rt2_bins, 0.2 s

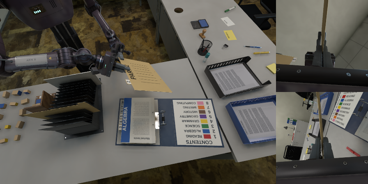R 595 201 1078, 58 72 -38, 16 -56 -81, 6. L 488 220 1043, 93 -19 32, -17 56 81, 1. Base. Camera 982 62 1616, -41 20 -89, 52 85 -5

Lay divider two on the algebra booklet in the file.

0 128 128 128 128 128 128 205 128 128 128 128 128 128 254 128 128 128
